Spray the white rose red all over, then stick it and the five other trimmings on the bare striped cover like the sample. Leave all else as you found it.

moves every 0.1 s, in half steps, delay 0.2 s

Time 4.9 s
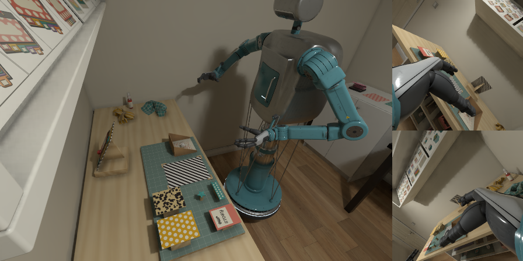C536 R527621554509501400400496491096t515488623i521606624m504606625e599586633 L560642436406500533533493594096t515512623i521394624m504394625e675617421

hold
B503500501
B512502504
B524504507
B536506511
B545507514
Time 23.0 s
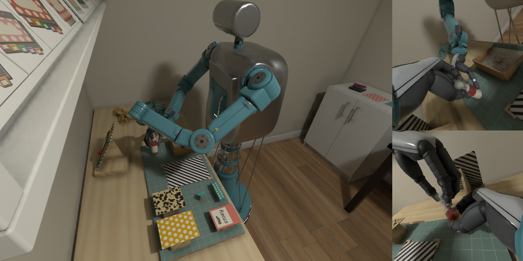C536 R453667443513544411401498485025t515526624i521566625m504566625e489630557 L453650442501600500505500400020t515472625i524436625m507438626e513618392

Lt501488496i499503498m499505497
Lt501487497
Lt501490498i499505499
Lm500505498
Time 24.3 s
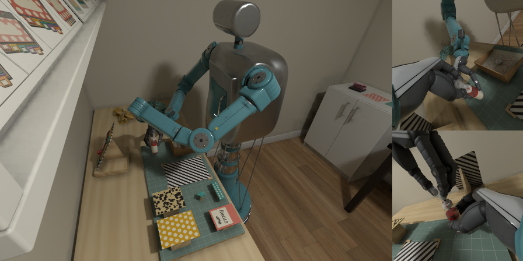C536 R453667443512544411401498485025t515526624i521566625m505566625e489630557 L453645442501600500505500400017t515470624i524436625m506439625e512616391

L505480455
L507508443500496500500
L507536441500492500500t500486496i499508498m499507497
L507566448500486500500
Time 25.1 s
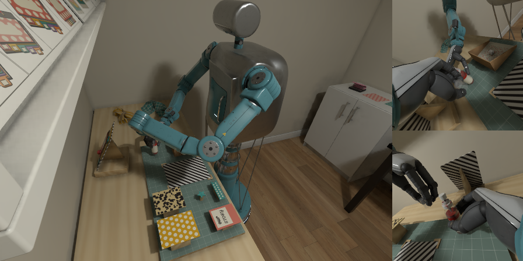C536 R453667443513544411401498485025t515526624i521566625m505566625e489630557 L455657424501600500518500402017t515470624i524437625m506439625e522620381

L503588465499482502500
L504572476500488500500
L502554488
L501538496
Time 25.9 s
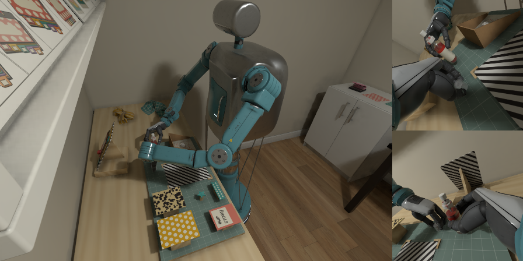C536 R453667443512544411401498485025t515526624i521566625m505566625e489630557 L456681417500600500531500405017t515470624i524437625m506439625e529627382

hold
Lt501489497i499506498m500505498
Lt500496499i500502499m500502499
Lt500501500i500499500m500499500
Lt500501500i500499500m500499500
Lt500501500i500498500m500498500
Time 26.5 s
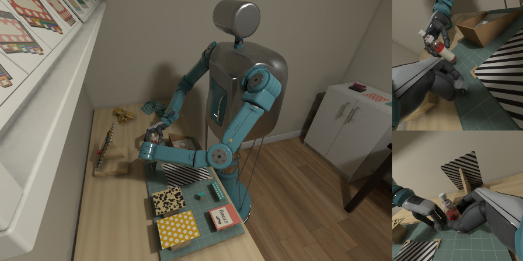C536 R453667443513544411401498485025t515526624i521566625m505566625e489630557 L456681417500600500531500405018t514470624i524437625m506439625e529627382

Lt500502500i500497500m500498500
Lt500505500i500494500m500493500
Rt503527491 Lt501508500i500493500m500490500
Lt501506500
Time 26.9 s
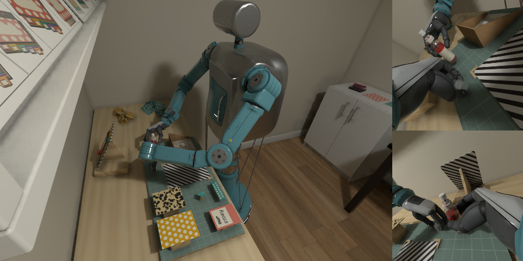C536 R453667443513544411401498485025t515526624i521566625m505566625e489630557 L456681417500600500531500405022t514472624i524434625m506436626e529627382

hold
hold
hold
L500498500
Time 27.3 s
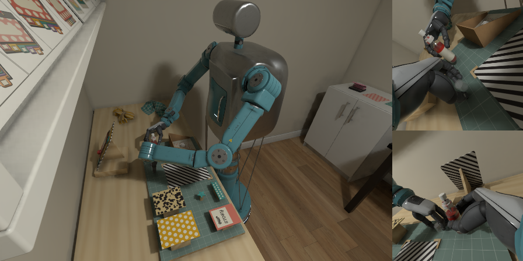C536 R453667443513544411401498485025t515526624i521566625m505566625e489630557 L456681417500600500531500405038t515480624i524427625m506426626e529627382

L500482500
L500464500
L500454500
L500454500
L500470500
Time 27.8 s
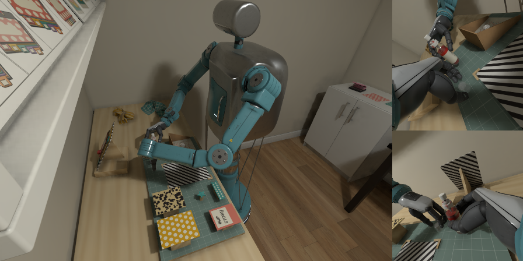C536 R453667443513544411401498485025t515526624i521566625m505566625e489630557 L456676417500600500531500405038t515480624i524427625m506426626e529626381

L500488500
hold
hold
R516476503498498495500e478476514 L489478509499498491500t500497500i500503500m500504500
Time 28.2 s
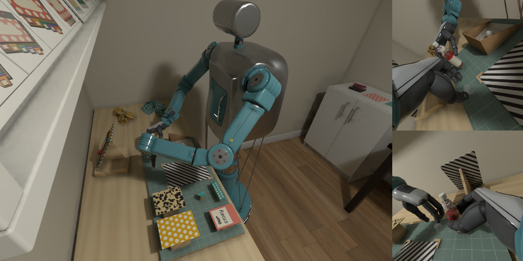C536 R453667443513544411401498485025t515526624i521566625m505566625e489630557 L456671417500600500531500405038t515480624i524427625m506426626e529625379

R535452508496496488500e459454526 L478452520496498480500t500494500i500505500m500506500
R552436514493494478500e455440533 L473432531495500471500m500506500
R571434516490490473500e459436533 L477426537495500466500t500496500i500505500m500506500
R583442518489488469500e466442531 L486426542493498464500t500496500i500505500m500506500
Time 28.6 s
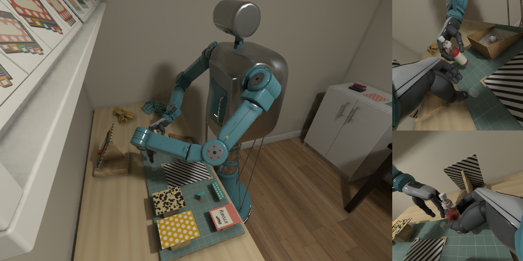C536 R459658445518540410402506483025t515526624i521566625m505566625e483622562 L453663420513599498531494405028t515475624i524431625m506432626e520619383

R588456520488488466500e478454526 L499432546491498463500t500496500i500505500m500506499e436442539
R592474521489488465500e488468521 L517444555491498463500t500496500i500505500m500506499e452446530
R593488519489486465500e504486520 L535456558493498464500t500496500i500505500m500505500e468456521
R595504518489486465500e524512523 L557474562495498466500t500496500i500505500m500504500e485476506
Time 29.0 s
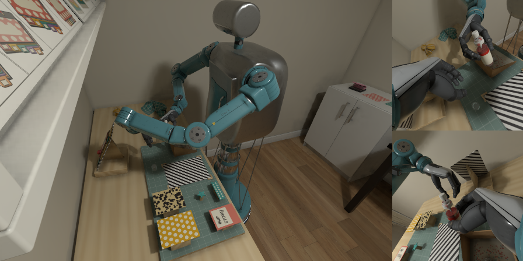C536 R478648449533526409407527474025t515526624i521566625m505566625e478612567 L453648430538592493528481406017t515471624i524437625m506439625e506607391

R593518519488488466500e542532525 L574488563494500468500t500496500i500505500m500505500e498492495
R593532519488488466500 L585502561495500471500t500496500i500505500m500505500e509512492
R591546518488488466500 L588510558496498475500t500496500i499505500m500505500e517522489
R585562516488488468500 L591516556497498478500t500495500i499506500m500505500e519524487
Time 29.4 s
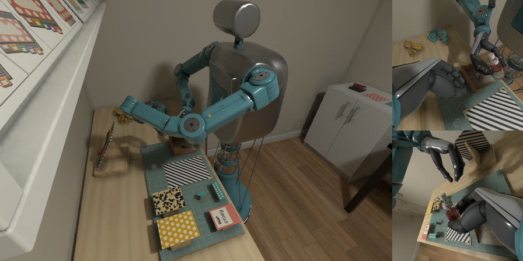C536 R499651453545509411420547463025t515526624i521566625m505566625e486618572 L468644443559580488523470407006t516466624i524443626m506445625e505605391

R578572514489490471500 L593518555497498478500t500495500m500503500e519528494
R559570514493492478500 L594520553497498478500t500495500e521534501
R541558510496496486500 L589522549498500480500t500495500
R521534505499498491500 L574526531501500485500t500494498i499504499m500503499
